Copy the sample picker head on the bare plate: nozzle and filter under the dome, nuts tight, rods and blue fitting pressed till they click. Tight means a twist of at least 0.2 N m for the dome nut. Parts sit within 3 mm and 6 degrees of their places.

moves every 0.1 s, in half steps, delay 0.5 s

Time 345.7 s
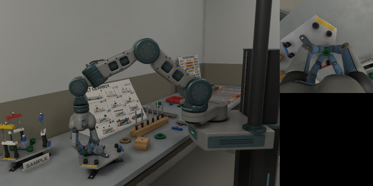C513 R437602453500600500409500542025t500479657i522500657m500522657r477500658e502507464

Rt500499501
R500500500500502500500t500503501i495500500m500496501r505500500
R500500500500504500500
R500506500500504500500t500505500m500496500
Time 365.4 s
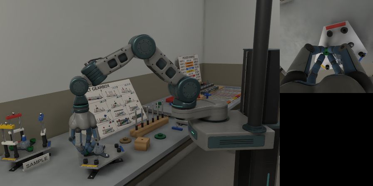C513 R437602453500600500599500486018t500481658i519500657m500518658r481500658e498504472

R500508500500550500500t500504499i493500497m500493497r507500497
R500508500500594500500
R500510500500616500500t500503499m500494497r505500498e503506483
R500510500500620498500i496500498m500495498r505500498e503508481
R500510500500622498500t500503499i495500497m500494497r506500497
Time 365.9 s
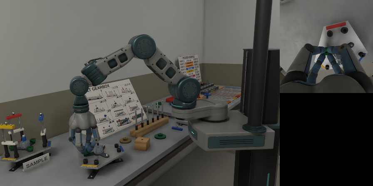C513 R437602453500600500599500484014t500484656i517500657m500517657r484500656e498504472

R500510500500622498500i493500497m500493497r507500497
R500510500500620500500t500504498i492500496m500491496r508500496
R500512500500620500500t500505497i491500495m500490495r509500495
R500512500500622498500t500506497i490500494m500489494r510500494
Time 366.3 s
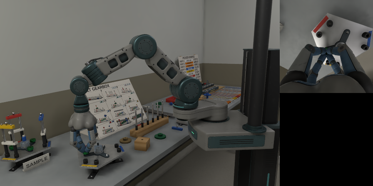C513 R437602453499600500562500421008t500487655i514500655m500513655r487500655e499504469

R500512500500622498500i489500494m500488494r512500494
R500510500500622498500t500507496i487500493m500487493r513500493
R500510500500620498500t500508496i486500493m500486492
R500512500500620498500t500509496i485500492m500485492r515500492
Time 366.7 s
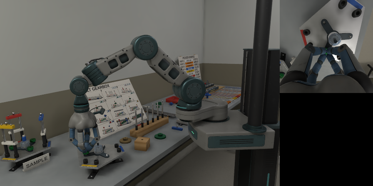C513 R437602454499600500480500402007t500487655i514500655m500513655r487500655e500504468

R500512500500622500500t500510495i484500491m500484491r516500491e504514487
R500512500500622500500i483500490m500482490r517500490e504516487
R498512500500620500500t500511494i482500489m500481489r518500489
R498512500500620498500t500512493i481500488m500480488r519500488
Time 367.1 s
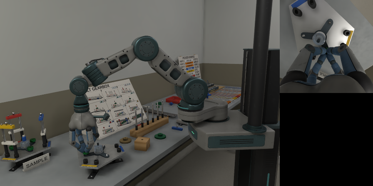C513 R437602454500600500412500453007t500487655i514500655m500513655r487500655e501506466

R498512500500622500500i480500488m500479487r520500488
R498512500500622500500t500513492i479500486m500478486r521500486
R498512500498622500500t500514492i478500486r522500486
R498512500498620500500i477500485m500476484r523500485
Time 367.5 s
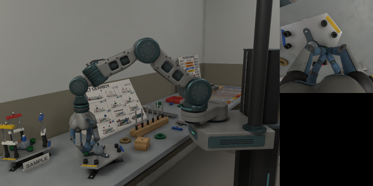C513 R437602454500600500407500537007t500487655i513500655m500513655r487500655e502507464

R498512500500620500500t500515491i476500484m500475484r524500484
R498512500500622500500t500516490i475500483m500474483r525500483
R498512500500622500500t500517490i474500482m500473482r526500482e505516491
R498512500500622500500t500517489i473500481m500472481r527500481
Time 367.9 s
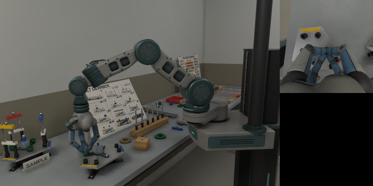C513 R437602453500600500469500595007t500487655i513500655m500513655r487500655e503509463

R498512500500614500500t500518489i472500481m500471480r528500481
R498512500500572500500t500519488i471500479m500471479r529500479
R500512500500528500500i470500479m500470478r530500478
Rt500520487i469500478m500469477r531500477
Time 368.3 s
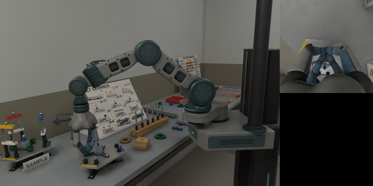C513 R437602453500600500552500585007t500487655i513500655m500513655r487500655e503510462

R500512500500502500500i469500476m500468476r532500476
R498510500t500521486
R498502500t500515491i476500484m500475484r524500484
R500496500500494500500t500504498i491500496m500491496r508500496
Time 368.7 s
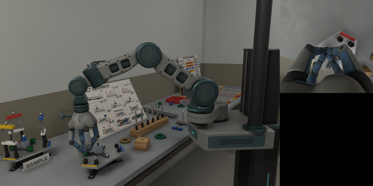C513 R437602453500600500588500547007t500487655i513500655m500513655r487500655e504511462

R500492500500454502500t500496502i504500502m500504502r496500502
R500490500500408502500t500494502i505500502m500506502r494500502
R498492500500386500500t500493503i506500503m500507502r493500503
R498500502500382500500t500497501m500504501r496500501
R500502502500382500500i501500501r499500501
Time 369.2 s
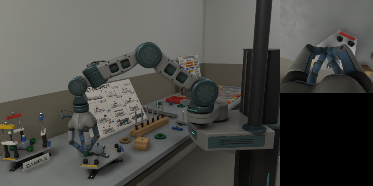C513 R437602453500600500588500548007t500487655i513500655m500513655r487500655e504511462

R502500500500382500500e498498502
R500500500500382500500m500499500
R500500500500382500500
R500500502500382500500
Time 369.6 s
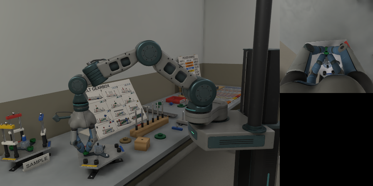C513 R437601453500600500531500595019t500481658i518500658m500519657r481500657e504509463

R500500502500382498500
R500500500500380500500
R500500500500380500500
R500500500500382500500e498500500
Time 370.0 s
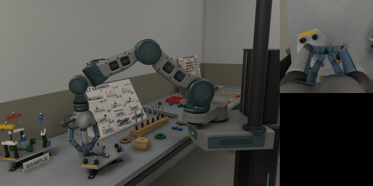C513 R437601453499600500448500585018t500481657i518500658m500519657r482500658e503508464

R500500500500382500500
R502500498500382500500
R500500500500382500500
R500500502500382500500
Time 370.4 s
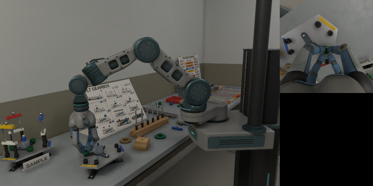C513 R437601454500600500401500514018t500481657i518500658m500518657r482500658e502506465

R500500500500382500500
R500500500500382500500
R500500500500382500500
R500500500500382502500
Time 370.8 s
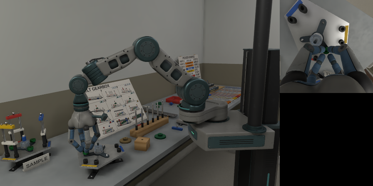C513 R437601453500600499425500434018t500481657i518500658m500518657r482500658e501505466

R500500500500382502500
R500500500500382500500
R500500500500382500500e497498505
R500500502500382500500
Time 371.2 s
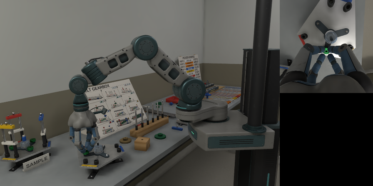C513 R437601453500600500502500400018t500481657i518500658m500518657r482500658e500504469

R502500500500388500500
R500510500500430500500
R500518502500474500500
R500514500
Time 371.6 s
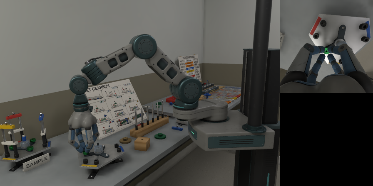C513 R437601454500600500578500437018t500481657i518500658m500518657r482500658e499503471

R500510500
Rm500501500
hold
Rt500505498i492500496m500493497r508500496
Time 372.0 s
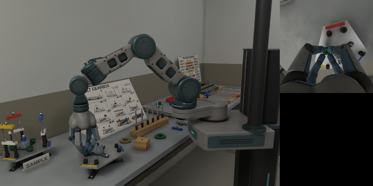C513 R437603453500600500599500486018t500481657i518500658m500518657r482500658e498503472

Ri491500496m500492497r509500496
R500510500500510500500
R500508500500550500500r507500497
R500510500500592500500
R500510500500616500500m500495498
R500512500500620500500t500503499i494500498m500496498r505500498
R500512500500622498500i494500498m500495498r506500498
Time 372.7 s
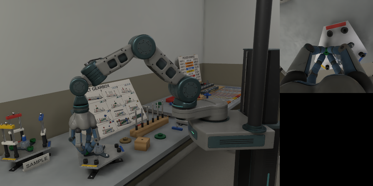C513 R437603453500600500599500486015t500483657i517500657m500517656r483500657e498504472

R500512500500622498500t500504498i493500497m500493497r507500497e502512484
R500512500500620498500i492500496m500492496r508500496
R500512500500620500500t500503498i490500495m500491495r509500495
R500512500500622498500t500504498m500490495r510500495
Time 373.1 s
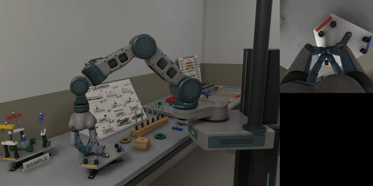C513 R437602453499600500570500428010t500485656i513500655m500514655r487500655e499504470

R500512500500622498500t500505498i488500494m500489494r512500494
R500512500500622498500t500506497i487500493m500488493r513500493
R500512500500620500500i486500492m500487492r514500492
R500512500500620498500t500507496i485500491m500485492r515500492
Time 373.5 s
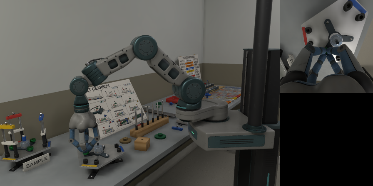C513 R437602454499600500491500400008t500487655i513500656m500513655r487500655e500505468

R498512500500622498500t500508496i484500491m500484491r516500491
R498512500500622498500t500509495i482500490m500483490r517500490e504516489
R498512500500622500500i481500489m500482489r518500489
R498512500500622500500t500510494i480500488m500481488r519500488
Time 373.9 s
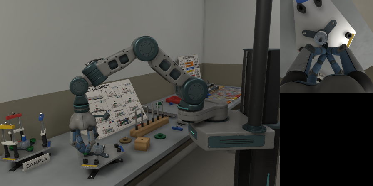C513 R437602454500600500417499444007t500487655i513500656m500513655r487500655e501506466

R498512500500620500500t500511494m500480488r520500488
R498512500500620500500t500511493i478500486m500479487r521500487
R498512500500622500500t500512493i477500486m500478486r522500486
R498512500500622500500t500513492i476500485m500477485r523500485
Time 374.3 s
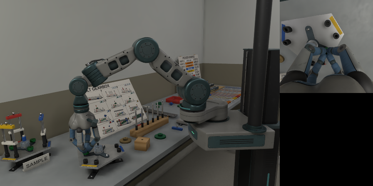C513 R437603453500600500404500527007t500487655i513500656m500513655r487500655e502508464

R498512500500622500500t500514492i475500484m500476484r524500484
R498512500500622500500t500514491i474500483m500475483r525500483
R498512500500620500500t500515491i473500482m500474482r526500482e505514493
R498512500500620500500t500516490i472500481m500473481r527500481e505514493
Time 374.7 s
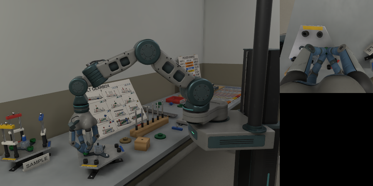C513 R437603453500600500458500591007t500487655i513500655m500513655r487500655e503509463

R500512500500614500500i471500480m500472481r528500481e503512495
R500512500500574500500t500517489i470500479m500471479r529500479
hold
R500512500500506500500t500518488i469500477m500469477r531500477
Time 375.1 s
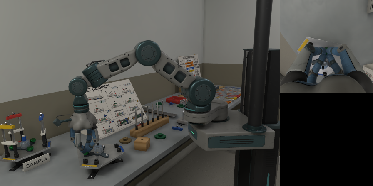C513 R437603453500600500543500590007t500487655i513500655m500513655r487500655e503510462

Rt500519488i468500476r532500477
Rr532500476
R500504500t500514492i475500484m500476484r524500484
R500496500500494500500t500503499i491500496m500492496r508500496
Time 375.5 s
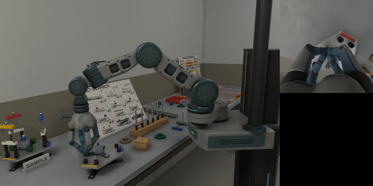C513 R437603453500600500588500547007t500487655i513500655m500513655r487500655e504511462

R500492500500454500500t500495502i504500501m500504501r496500501
R500492500500410500500t500494503i506500502m500506502r494500502
R498494500500386500500t500494503i507500502m500507503r493500503
R498500502500382500500i504500501m500504502r496500502
R500500502498382500500t500499500m500501501
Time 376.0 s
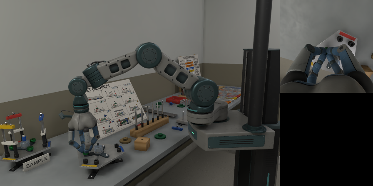C513 R437603453500600500588500548007t500487655i513500656m500513655r487500655e504511462

R502498500498382500500t500500499e501496504
R500500500500380500500
R500500500500380500500i499500500
R500500502500382500500
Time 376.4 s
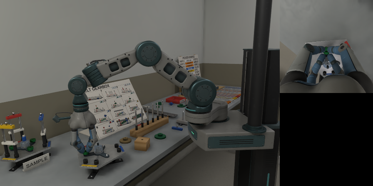C513 R437602453500600500531500595019t500481658i519500657m500519658r481500658e503509463

R500500502500382500500
R500500498500382500500
R500500500500382500500
R500500502500382500500
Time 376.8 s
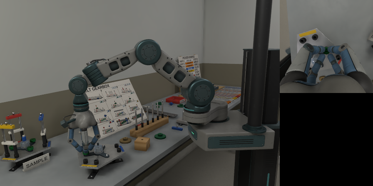C513 R437601453500600500447500585019t500481657i519500657m500519658r481500658e503508464

R500500500500382500500e496498503
R500502500500382500500
R500500500500382500500
R500500502500382500500
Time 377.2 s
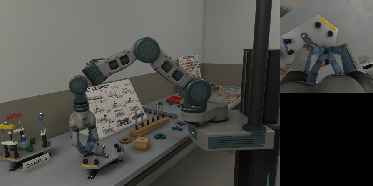C513 R437601453500600500401500514019t500481657i518500657m500519658r481500658e502506465

R500500500500382500500
R500500498500382500500
R500498500500382500500
R500500502500382500500
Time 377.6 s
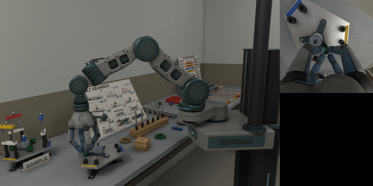C513 R437601453500600500425499434019t500481657i518500657m500519658r481500658e501505467

R500500500500382502500e498498502
R500500500500380502500
R502500498500380500500
R500500502500382500500
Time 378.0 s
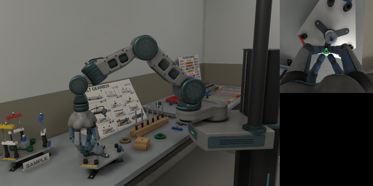C513 R437601453500600500502500400019t500481657i518500657m500519658r481500658e500504469

R500502502500390500500
R500510500500430500500
R500518500500474500500
R500514500
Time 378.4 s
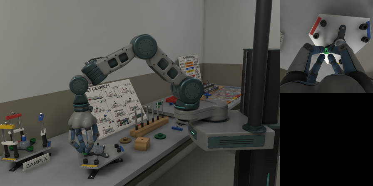C513 R437601453500600500578500438019t500481657i518500657m500519658r481500658e499503470

R500510500
Rt500501501r501500500
hold
Rt500504498i494500497m500492496r508500496
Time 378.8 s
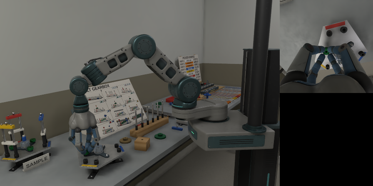C513 R437603453500600500599500486019t500481657i518500657m500519658r481500658e498504472

Ri493500497m500491496r509500496
R500510500500510500500
R500508500500550500500
R500508500500594500500r507500497
R498510500500618500500
R498510500500622500500
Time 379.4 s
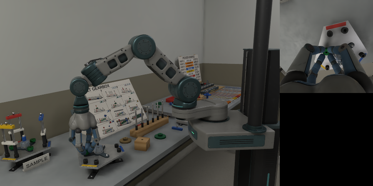C513 R437603453500600500599500486017t500482657i517500656m500518657r482500657e498504472

R500508500500622498500e503510483
R500510500500624498500
R500510500500624500500
R500510500500622500500
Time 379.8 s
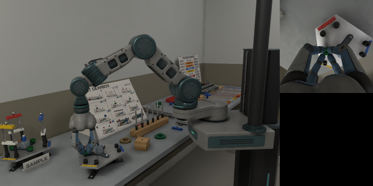C513 R437603453499600500577500436017t500482656i517500656m500518657r482500657e499504470

R500510500500622498500
R500510500500624498500
R500510500500624498500
R500510500500624500500
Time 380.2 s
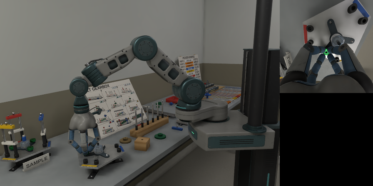C513 R437603453499600500499500400016t500482656i517500656m500517657r482500657e500505468

R500510500500622500500
R500510500500622498500
R500512500500624498500e502516488
R500512500500624498500t500502499i496500498m500496498r505500498
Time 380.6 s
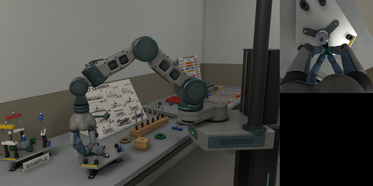C513 R437603453500600500422500437016t500482656i517500656m500517657r482500657e501506466

R502512500500622500500
R502512500500622500500t500502499i494500497m500494497r507500497
R502512498500624500500t500503499i492500497m500493497r508500497
R500512498500616500500t500504499i491500496m500492496r509500496
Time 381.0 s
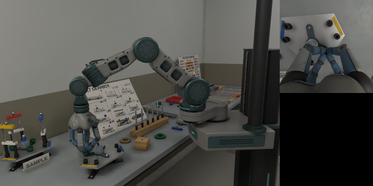C513 R437603454500600500402500520009t500485655i513500655m500512655r487500655e502507465

R499512496500574500500t500505498i490500495m500491495r510500495
Rt500506497i489500494m500490494r512500494
Ri488500493m500488493r513500493
R499514496500502500500t500507496i487500492r514500492
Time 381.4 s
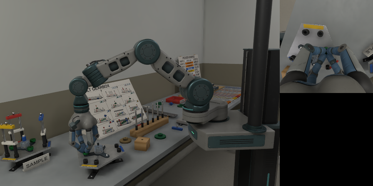C513 R437603454500600500454500589008t500485655i513500655m500512655r487500655e502508464

R499514496500510500500t500508496i486500492m500486492r515500492
R499512496500548500500i485500491m500485491r516500491
R499512496500590500500t500509495i484500490m500484490r517500490
R499512496500612500500t500510495i483500490m500483490r518500490
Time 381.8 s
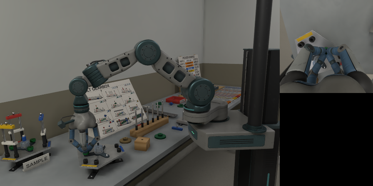C513 R437603454500600500484500599008t500486655i513500655m500512655r487500655e503509463

R499512496498610500500i482500489m500482489r519500489e503516493
R498512498498572500500t500511494i480500488m500481488r520500488
R498512498500530500500t500512493i479500487m500479487r522500487
Rt500513493i478500486m500479486r522500486
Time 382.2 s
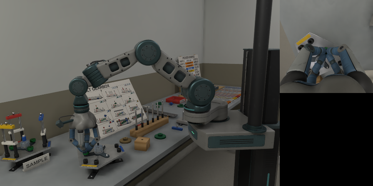C513 R437603454500600500516500599007t500486655i513500655m500512655r487500655e503509463

Rt500513492m500478485r523500485
R498512498500510500500t500514492i477500485m500477484r524500484
R498512498500548500500t500515491i476500483m500476483r525500483
R498512498500580500500i475500483m500475483r526500483
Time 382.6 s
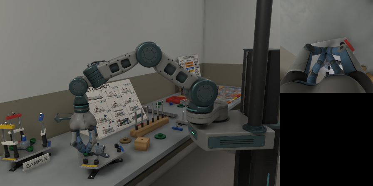C513 R437603454500600500562500578008t500486655i513500655m500512655r487500655e504511462

R498512498500564500500t500516491i474500482m500474482r527500482
R498512498500530500500t500517490i473500481m500473481r528500481
Rt500517489i472500480m500472479r529500479
Rt500518489i471500479m500471479r530500479
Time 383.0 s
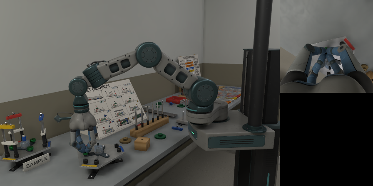C513 R437603454500600500572500569007t500486655i513500655m500512655r487500655e504511462

hold
R498502498t500511493i480500486m500480486r521500486
R498490500t500499499i498500497m500498497r503500497
R501464506500504502500t500489502i511500502m500512502r489500502
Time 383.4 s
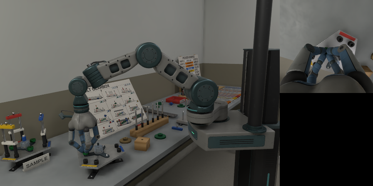C513 R438603454500600500588500548007t500486655i513500655m500512655r487500655e504511462

R505438517t500487503i514500503m500515503r486500503
R519446546t500490504i513500504m500513504
R525466571t500496502i506500502r494500502
R532480590
R538490599
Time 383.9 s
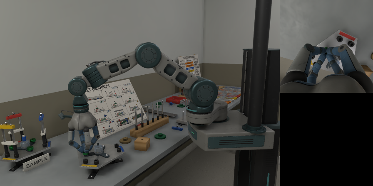C513 R437600454500600500588500547010t500484654i514500654m500513654r486500654e505510462

R538496605
R539496607
R538496605e522488537
R538496603
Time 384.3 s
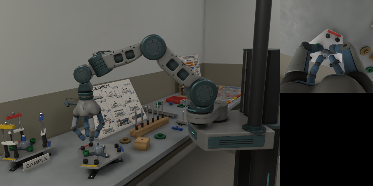C513 R442591467499600500589501546033t500474658i526500657m500526658r474500658e511502468

R540498603
R539498607
R542500605
R546500602
